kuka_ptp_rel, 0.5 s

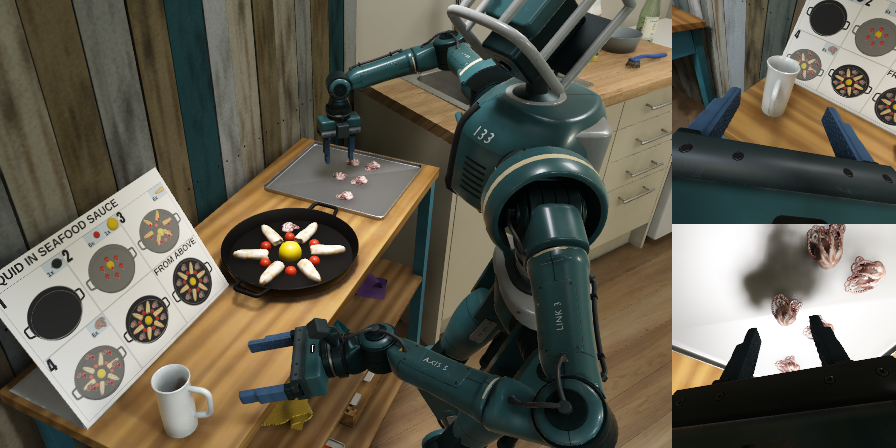R joints 87 85 -102 94 89 -75 -99, 386 -504 71, 0 0 -100, -94 -33 0, 57. L joints 0 72 -30 124 -24 -42 -87, 496 339 135, 97 1 -25, 2 -100 1, 94. Torso joints 443. Base. Camera 334 1002 871, 3 -83 -56, -100 -4 -1

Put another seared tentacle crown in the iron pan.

R: PTP_REL {A1 -2.14, A2 -0.32, A3 -0.90, A4 -0.50, A5 -0.32, A6 3.00, A7 -0.06}
L: PTP_REL {A1 0.08, A2 -0.04, A3 -0.04, A4 0.01, A5 0.07, A6 -0.03, A7 -0.11}
